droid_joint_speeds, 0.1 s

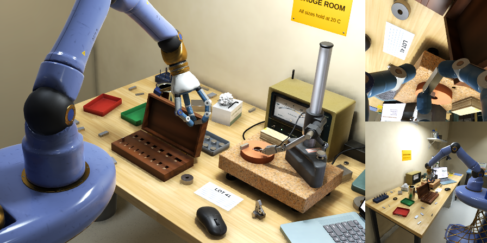R joints -27 44 -18 93 -19 52 27, 553 1 167, 0 -47 -88, 100 -3 2, 33, tips 0 -22 145, 23 11 146, -24 11 146. Torso joints 573. Base. Camera -498 -943 942, 63 60 -48, 70 -71 3

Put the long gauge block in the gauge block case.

[-0.24, 0.15, 0.24, -0.10, -0.45, 0.42, -0.84, 0.87, 0.000, 0.000, 0.000, 0.000, 0.000, 0.000, 0.000, 0.000, 0.000, 0.000, 0.000, 0.000, 0.00]
